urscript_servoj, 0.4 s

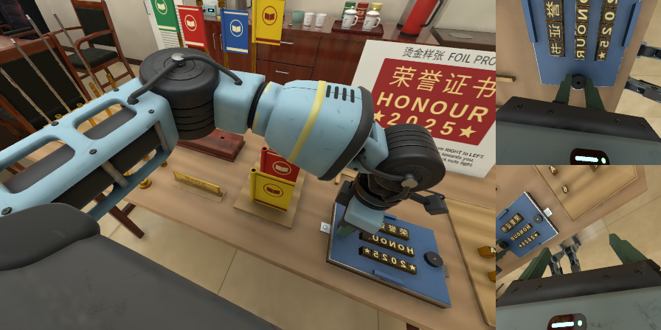R joints 155 80 -102 128 -73 102 68, 367 -367 182, 1 0 -100, -32 -95 0, 110. L joints 127 -2 -100 86 -83 80 167, 450 -96 45, 0 -1 -100, -99 17 0, 25. Torso joints 341. Base. Head 23 49. Camera 208 30 439, 61 26 -75, 39 -92 0
servoj([2.7078, 1.3956, -1.7867, 2.2417, -1.2730, 1.7863, 1.1884]) # right
rq_move(0) # right
servoj([2.2229, -0.0411, -1.7410, 1.4973, -1.4534, 1.3917, 2.9181]) # left
rq_move(197) # left
set_torso([0.341])
set_base([0.000, 0.000, 0.0000])
set_head([0.3984, 0.8489])

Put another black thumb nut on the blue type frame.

servoj([2.7081, 1.3939, -1.7865, 2.2425, -1.2722, 1.7863, 1.1909]) # right
servoj([2.2167, -0.0418, -1.7501, 1.4960, -1.4577, 1.3924, 2.9173]) # left
rq_move(218) # left
set_base([0.000, 0.000, 0.0002])
